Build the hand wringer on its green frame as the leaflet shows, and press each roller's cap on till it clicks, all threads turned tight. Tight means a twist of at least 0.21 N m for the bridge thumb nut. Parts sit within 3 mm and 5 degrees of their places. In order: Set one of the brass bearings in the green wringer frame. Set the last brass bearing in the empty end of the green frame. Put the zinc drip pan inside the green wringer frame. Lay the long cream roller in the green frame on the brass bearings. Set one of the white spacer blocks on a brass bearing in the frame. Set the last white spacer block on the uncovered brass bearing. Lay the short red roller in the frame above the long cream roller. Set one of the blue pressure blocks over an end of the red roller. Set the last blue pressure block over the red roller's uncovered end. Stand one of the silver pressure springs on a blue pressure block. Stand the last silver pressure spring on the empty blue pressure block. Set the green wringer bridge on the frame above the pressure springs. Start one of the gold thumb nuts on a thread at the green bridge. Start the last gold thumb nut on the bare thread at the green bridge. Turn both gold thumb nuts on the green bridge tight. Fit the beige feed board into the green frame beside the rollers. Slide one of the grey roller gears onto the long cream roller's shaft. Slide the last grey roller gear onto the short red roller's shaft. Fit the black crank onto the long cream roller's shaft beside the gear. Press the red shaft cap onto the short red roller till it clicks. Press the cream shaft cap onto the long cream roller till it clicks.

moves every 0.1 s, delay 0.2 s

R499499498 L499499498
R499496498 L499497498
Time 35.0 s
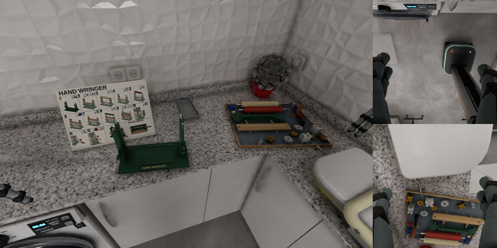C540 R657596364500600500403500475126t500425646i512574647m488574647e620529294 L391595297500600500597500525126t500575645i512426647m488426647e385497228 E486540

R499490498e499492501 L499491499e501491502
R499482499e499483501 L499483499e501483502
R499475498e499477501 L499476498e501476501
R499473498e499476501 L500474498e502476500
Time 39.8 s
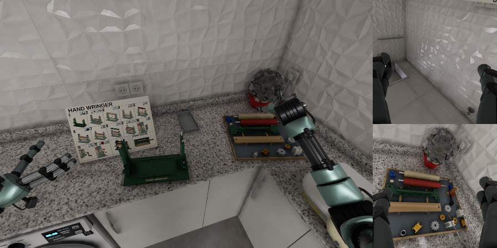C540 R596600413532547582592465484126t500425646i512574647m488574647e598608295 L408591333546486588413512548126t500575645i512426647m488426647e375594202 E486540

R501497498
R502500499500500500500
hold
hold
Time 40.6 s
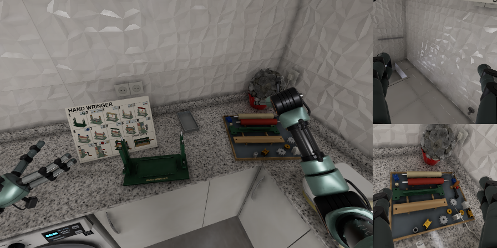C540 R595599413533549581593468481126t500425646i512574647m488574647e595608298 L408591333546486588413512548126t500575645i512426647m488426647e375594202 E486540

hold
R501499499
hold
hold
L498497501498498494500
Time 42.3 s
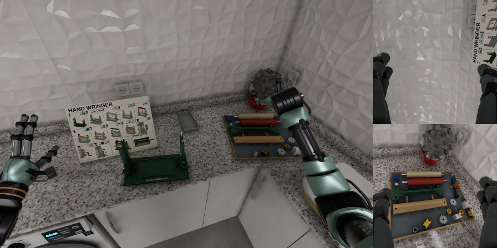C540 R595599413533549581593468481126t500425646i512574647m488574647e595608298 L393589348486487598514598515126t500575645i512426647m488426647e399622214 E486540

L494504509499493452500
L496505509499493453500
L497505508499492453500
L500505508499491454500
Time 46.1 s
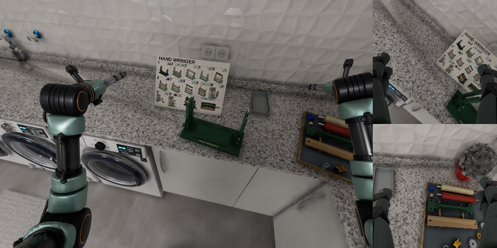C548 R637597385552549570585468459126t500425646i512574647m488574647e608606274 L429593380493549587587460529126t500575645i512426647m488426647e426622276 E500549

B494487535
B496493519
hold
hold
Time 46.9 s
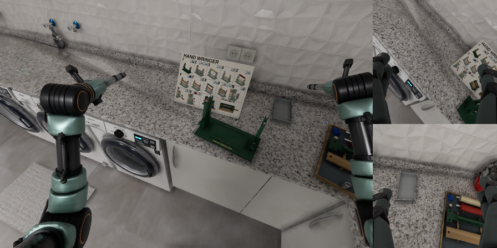C548 R637597385552549570585468459126t500425646i512574647m488574647e609606273 L429593380493549587587460529126t500575645i512426647m488426647e426622275 E500549

hold
hold
hold
R502506497496498498500t500505500i500495500m500495500
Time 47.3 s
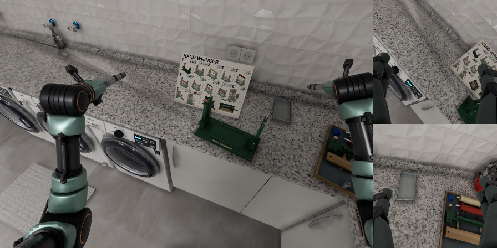C548 R637597385552549570585468459126t500425646i512574647m488574647e608606274 L429593380493549587587460529126t500575645i512426647m488426647e426623275 E500549

R507515494491495495500t500512500i500488500m500488500
R515530489482491492500
R521542485475487489500t500510499i500489499m500489499
R524549480471483487500t500507500i500489500m500489500
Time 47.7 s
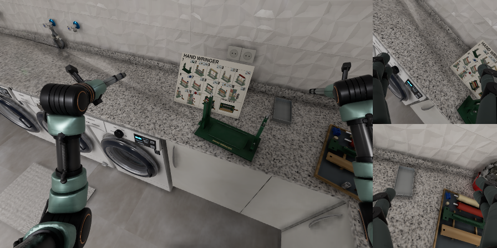C548 R640603383551554567585458469111t500435646i512563647m488563647e611605271 L429593380493549587587460529126t500575645i512426647m488426647e426622275 E500549

R524548478471482488500t500506500i500489500m500489500
R525548474471481489500t500506500i500488500m500488500
R525547472471480490500t500506500i500489500m500489500
R524543470473480492500t500507500i500488500m500488500
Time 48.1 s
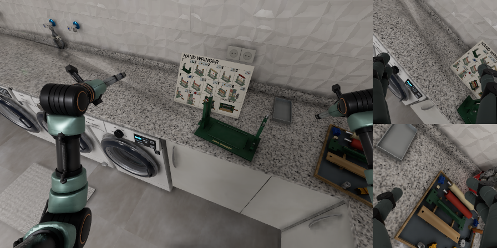C548 R650625374547571552578439513091t500443646i512551647m488551647e615603266 L429593380493549587587460529126t500575645i512426647m488426647e426622275 E500549

R524540467473479493500t500508500i500488500m500488500
R525538463474478495500t500509500i500488500m500488500
R525537461475477496500t500509500i500488500m500488500
R526536457475476497500t500509500i500488500m500488500
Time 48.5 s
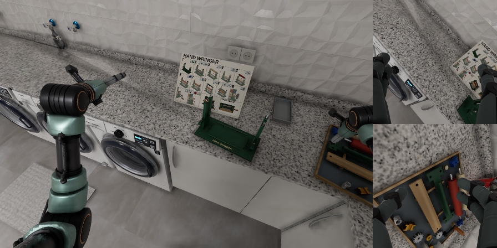C548 R661643361541584536561445557069t500452646i512537647m488537647e619601262 L429593380493549587587460529126t500575645i512426647m488426647e426622275 E500549

R525533455475475499500t500509500i500495500m500495500
R524529453476475500500t500511500i500495500m500495500
R523527453478475502500t500512500
R522523453480475503500t500502500i500498500m500498500
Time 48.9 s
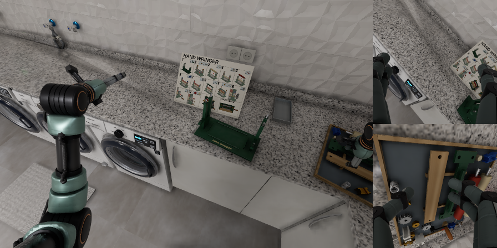C548 R671658342533593517534471589048t500463646i512528647m488528647e623598258 L429593380493549587587460529126t500575645i512426647m488426647e426622275 E500549

R522519453482475504500t500507498i500493498m500493498
R517514461486480504500t500504500i500499500m500499500
R511508474491487502500t500508498i500495499m500495499
R504503487495494501500t500515497i500491498m500491498
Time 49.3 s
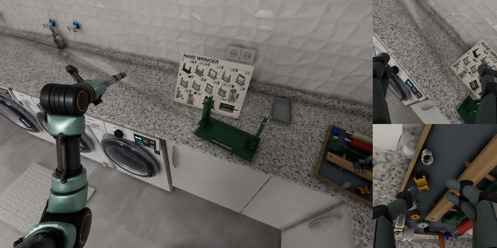C548 R680667324525597503503496600035t500471645i512523646m488523646e626595255 L429593380493549587587460529126t500575645i512426647m488426647e426622275 E500549

Rt500501500i500502500m500502500
hold
hold
Rt500497501
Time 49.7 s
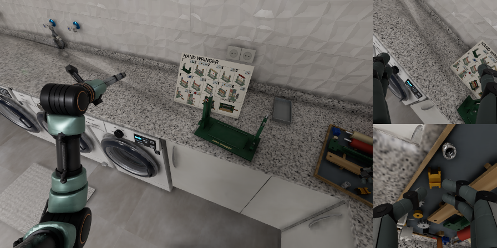C548 R682668321524597500498500600028t500477644i512522646m488522646e626595255 L429593380493549587587460529126t500575645i512426647m488426647e426622275 E500549

hold
R498498499
R497498499
hold
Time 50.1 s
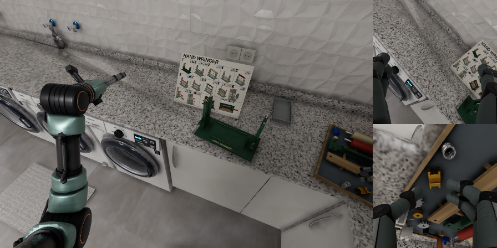C548 R681668321524597500498500600034t500473645i512525646m488525646e626595255 L429593380493549587587460529126t500575645i512426647m488426647e426622276 E500549

hold
hold
R502507498
R505517498
R506524499
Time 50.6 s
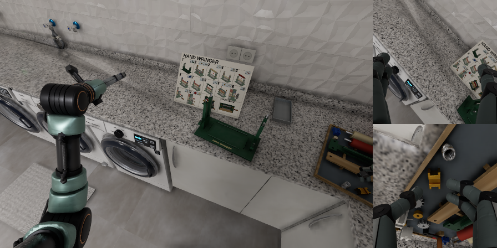C548 R681668321524597500498500600034t500473645i512525646m488525646e625595255 L429593380493549587587460529126t500575645i512426647m488426647e426622275 E500549

R507525499
R505523499
R503517499
R501508499
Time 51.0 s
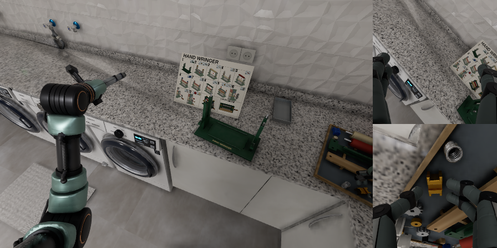C548 R684679321523597500498500600034t500473645i512525646m488525646e621598263 L429593380493549587587460529126t500575645i512426647m488426647e426622275 E500549

hold
R499499497500500499500i500501501
hold
hold
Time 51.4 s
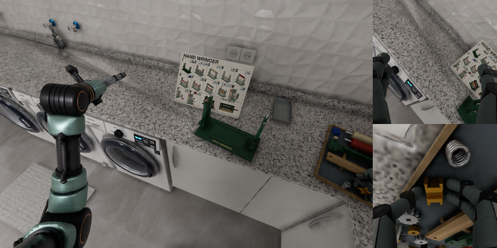C548 R685682321524597500498500600035t500473645i512525646m488525646e620598266 L429593380493549587587460529126t500575645i512426647m488426647e426622275 E500549

Rt500504500i500497500m500497500
Rt500511500i500489500m500489500
Rt500504499i500497500m500497500
R499500498t500510497i500490498m500493498
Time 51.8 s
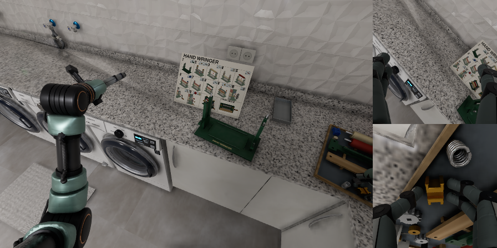C548 R685682321524597501498500600029t500477645i512525647m488522646e620598265 L429593380493549587587460529126t500575645i512426647m488426647e426623275 E500549

Rt500514494i500487496m500491496
Rt500515494m500489496
Ri500487496m500488496
Rt500513495
